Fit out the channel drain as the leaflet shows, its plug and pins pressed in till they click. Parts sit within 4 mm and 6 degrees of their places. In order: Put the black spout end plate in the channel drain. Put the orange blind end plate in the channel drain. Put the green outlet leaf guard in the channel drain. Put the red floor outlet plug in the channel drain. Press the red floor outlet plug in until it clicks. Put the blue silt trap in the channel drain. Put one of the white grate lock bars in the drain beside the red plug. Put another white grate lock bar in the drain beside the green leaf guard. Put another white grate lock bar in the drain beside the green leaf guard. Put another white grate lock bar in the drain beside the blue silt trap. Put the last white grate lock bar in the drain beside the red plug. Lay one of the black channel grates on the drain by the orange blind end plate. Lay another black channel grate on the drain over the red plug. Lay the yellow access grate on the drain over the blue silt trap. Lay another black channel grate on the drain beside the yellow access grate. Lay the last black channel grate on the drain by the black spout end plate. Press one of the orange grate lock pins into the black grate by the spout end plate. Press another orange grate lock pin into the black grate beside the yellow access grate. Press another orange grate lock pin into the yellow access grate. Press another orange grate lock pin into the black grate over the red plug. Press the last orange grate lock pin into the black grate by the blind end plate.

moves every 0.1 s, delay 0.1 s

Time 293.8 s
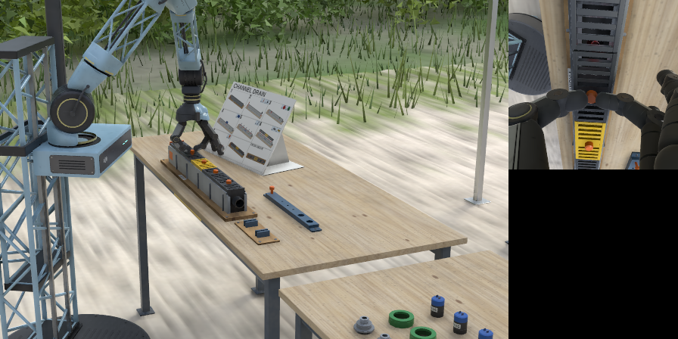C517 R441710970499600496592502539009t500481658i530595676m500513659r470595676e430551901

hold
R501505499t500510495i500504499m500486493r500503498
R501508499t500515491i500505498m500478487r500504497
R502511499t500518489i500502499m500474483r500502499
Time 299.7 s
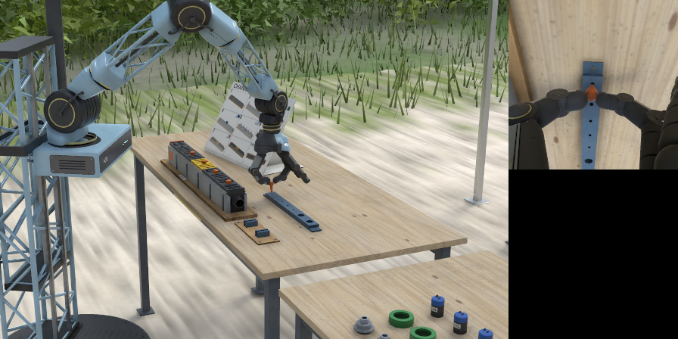C517 R511720913501600501593499538009t500481658i530614666m500513660r470613667e449569856

R464464539t500505498i500494504m500492496r500497502
R458473545i500492505r500496502
R455479548e482479526
R454484549i500495503r500496503e485483526
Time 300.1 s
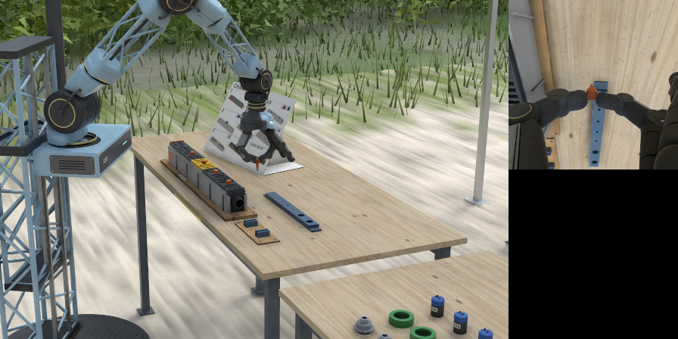C517 R497705927502600501592498538009t500481658i530607671m500513660r470609669e439557863

R453486549i500496502r500494503e486486527
R452489550
R453490550r500501499
R453492549i500497501
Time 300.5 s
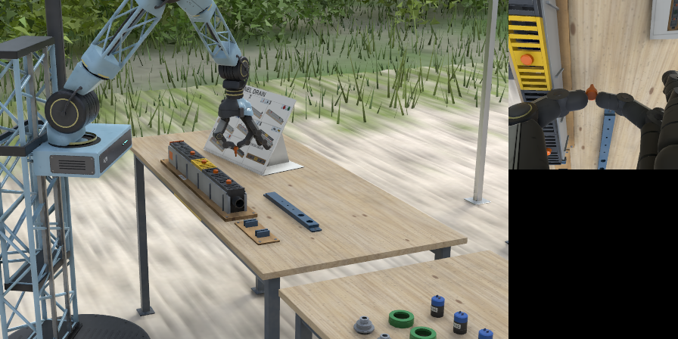C517 R478699946502600500593498538009t500481658i530601674m500513660r470600675e433550874

R453493550
R452494550501499501500e492496530
R453495550i500497501e494499530
R453497549e494500532
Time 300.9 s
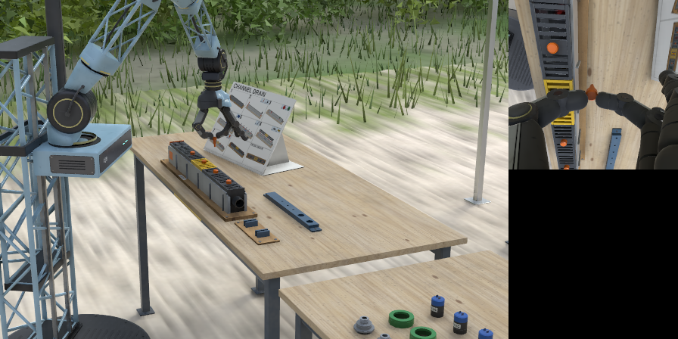C517 R459696966502600500592498538009t500481658i530598675m500513660r470602674e427547888

R453499550e494502536
R453503549e496505537
R456508547e498508539
R465515537e501511535
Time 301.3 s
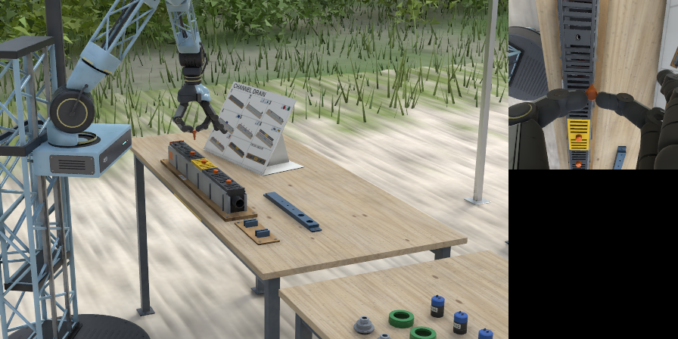C517 R438696988501600500592499539009t500481658i530595676m500513660r470603674e425548906

R478520523e505512528
R490519509
R498510502
hold
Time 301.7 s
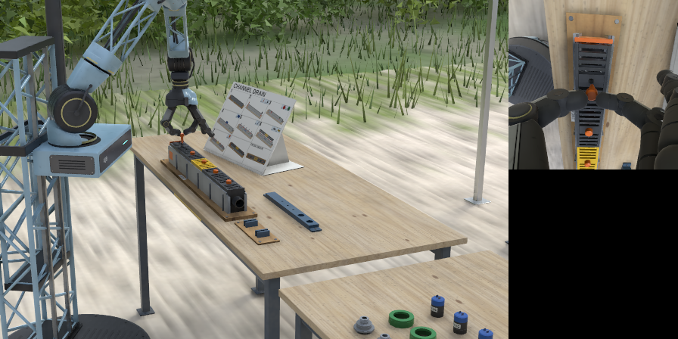C517 R430703997501600500592499539009t500481658i530595676m500513660r470603674e426552914

hold
hold
R501501499501500502500
R501502498502500504500
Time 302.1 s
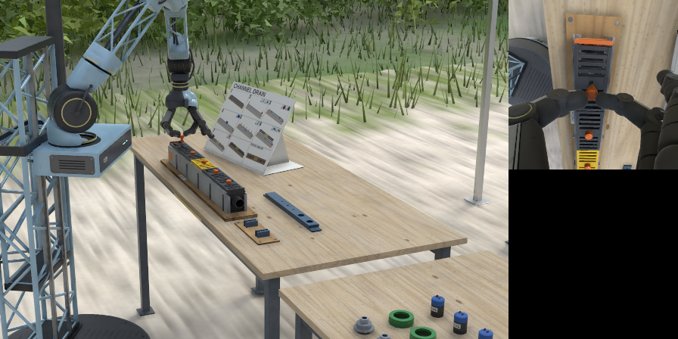C517 R430704997501600501592499539009t500481658i530595676m500513660r470603674e426552914

R502505498502500503500
R501506499
R499507500
R499507500
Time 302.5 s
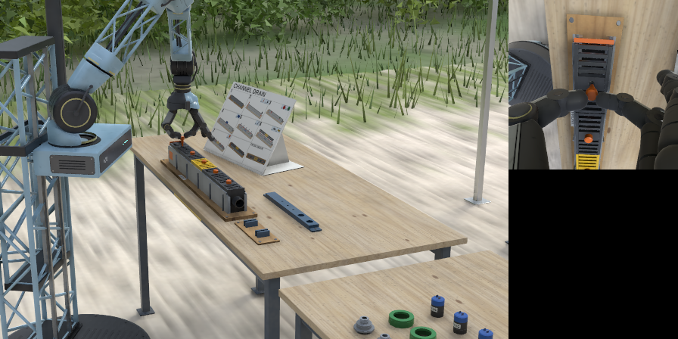C517 R430706997498600503592501539009t500481658i530595676m500513660r470603674e429554913

R500506500
R500505500
R500505500
R500505499
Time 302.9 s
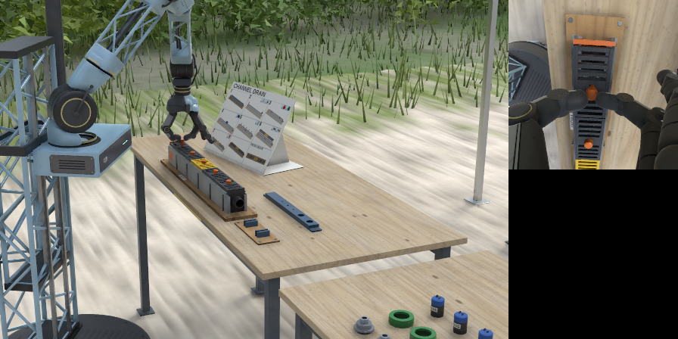C517 R430708997498600503592501539009t500481658i530595676m500513660r470603674e430555914

R500504499
R500503499
R500502500
hold
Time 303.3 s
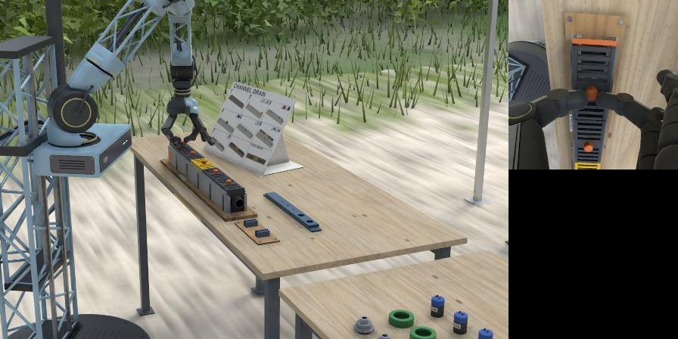C517 R430709996498600503592501539009t500481658i530595676m500513660r470603674e430555915

hold
R500501500
hold
R500502500
R500505500
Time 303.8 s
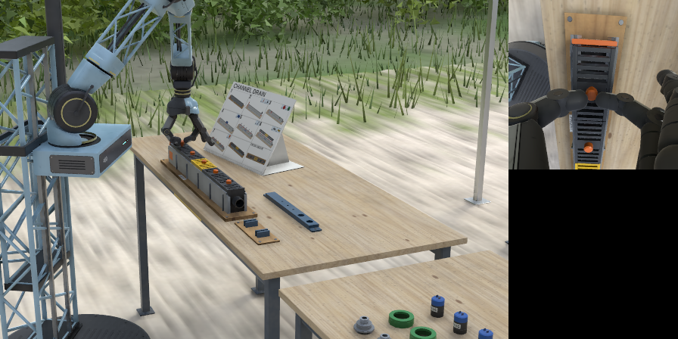C517 R430710997498600503592501539009t500481658i530595676m500513660r470603674e431556915

R500506500
R500505500
hold
hold
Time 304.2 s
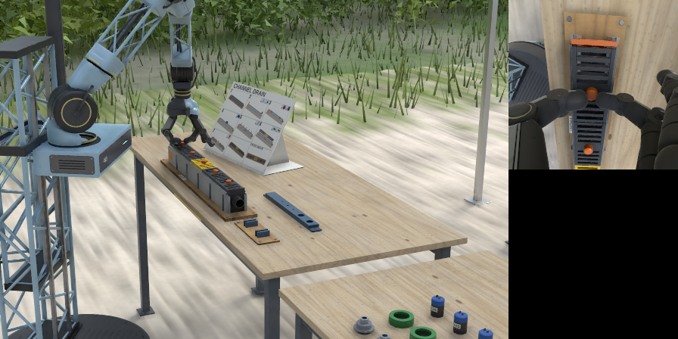C517 R430711997498600503592501539009t500481658i530595676m500513660r470603674e431556916

R500507500t500507497i500502499m500489495r500506496
R500511500t500512493i500505498m500481489r500508495
R500514500t500518490i500503498m500474483
R500514500t500518490i500501500m500473483r500505497
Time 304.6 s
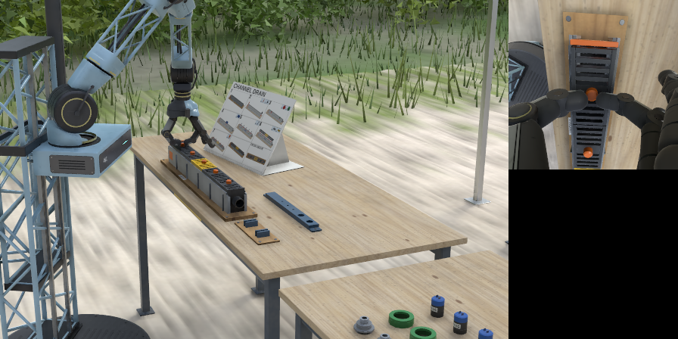C517 R430712997498600503592501539010t500481657i530598675m500514659r470606672e431557917

R500514500i500497501r500501499
hold
Ri500497501
Rr500497502
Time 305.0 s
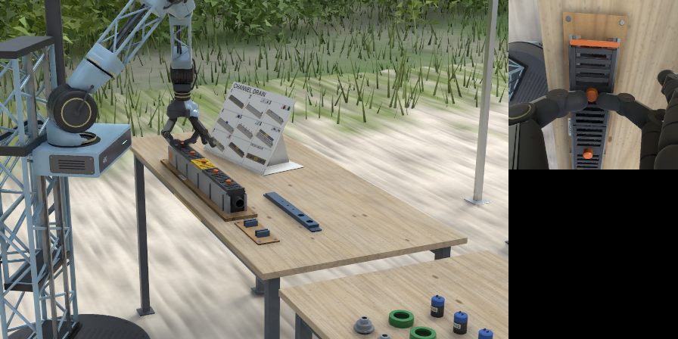C517 R430712997498600504592501539010t500481656i530595676m500514658r470608670e431557917

Rr500495503
R500510500t500509496m500485493r500498501
R500503500t500501500m500499500r500502499
R500500500t500499500e503501497
R500499500m500501500e503501497
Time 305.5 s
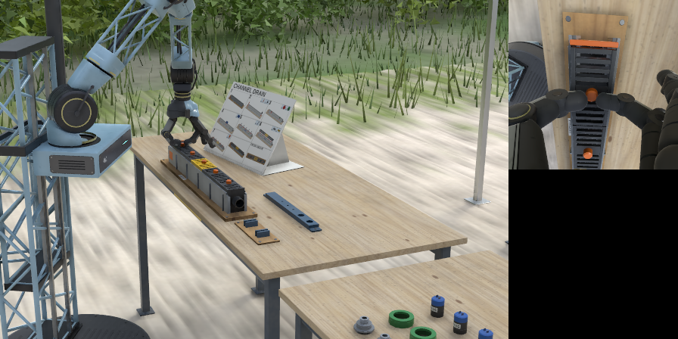C517 R430712997498600503592501539010t500480657i530595676m500514659r470607671e431557917

Rt500498500e502501499
Rt500498500m500502500
R500495500t500495500i500507497m500507501r500504497
R500487499t500492500i500516492m500511501r500505496
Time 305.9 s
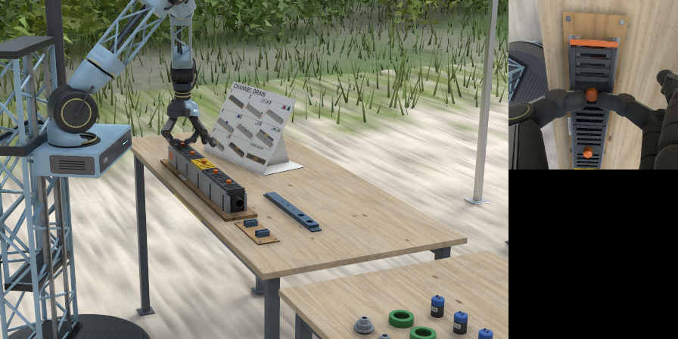C517 R430712997498600503592501539013t500479657i530595676m500515659r470608670e432557916

R499477499t500489501i500517491m500513501r500513490
R498469499t500487502i500516490m500513501r500514489
R496461498t500487507i500513490m500513504
R492454496t500487511i500511491m500512509r500507493
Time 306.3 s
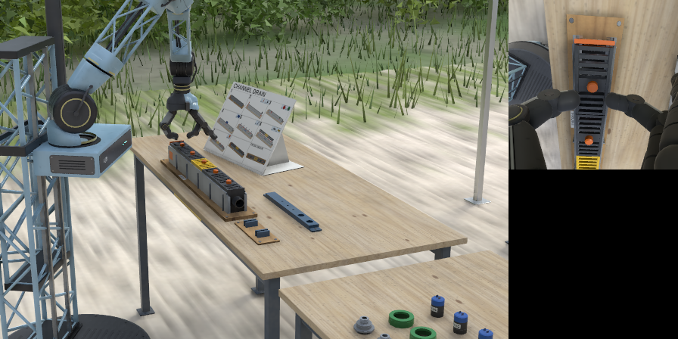C517 R430704997498600503592501539035t500469658i530613667m500528660r470617664e428553912

R487453494t500492508i500508493m500509508
R483458493t500497503r500504497e475479477
R483467493r500503497
R485478494r500505496
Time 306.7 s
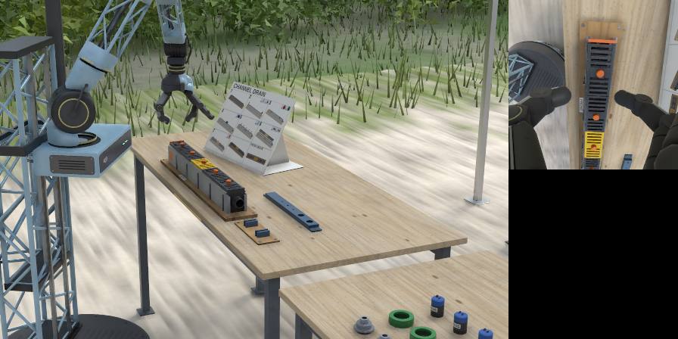C517 R424684994498600504592500539059t500458667i530624658m500540669r470622660e416542901

R490488496r500502498
R495495499
R500499499t500499500
Rt500499500
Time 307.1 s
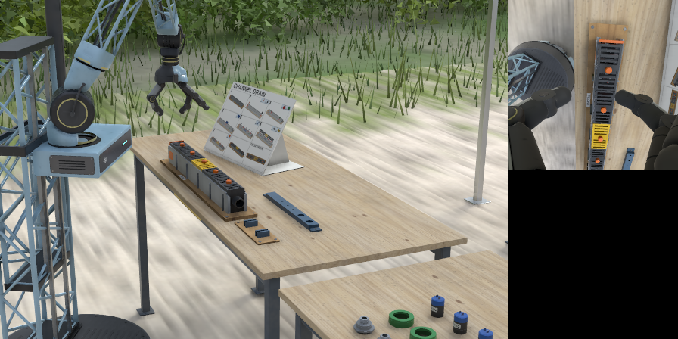C517 R421679993498600503592501539059t500458666i530624657m500541669r470624657e412540899

hold
hold
hold
hold
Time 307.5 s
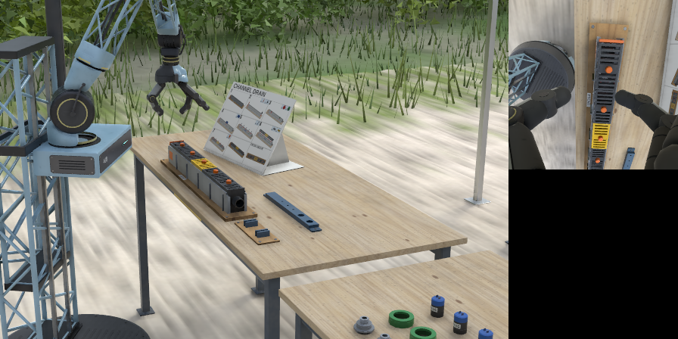C517 R421680993498600503592501539060t500457666i530624657m500541669r470624657e413540899

hold
hold
hold
hold
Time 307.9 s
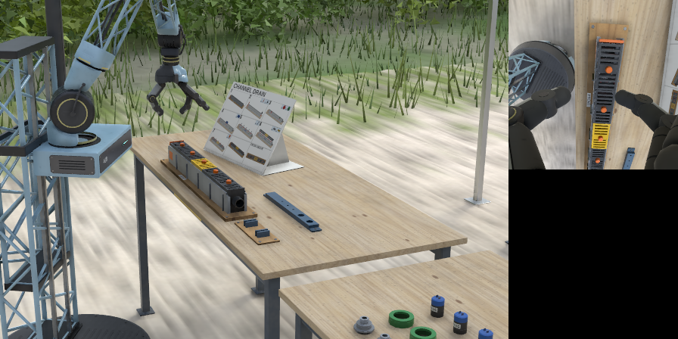C517 R421680993498600503592501539060t500457666i530624657m500541669r470624657e413540899

done
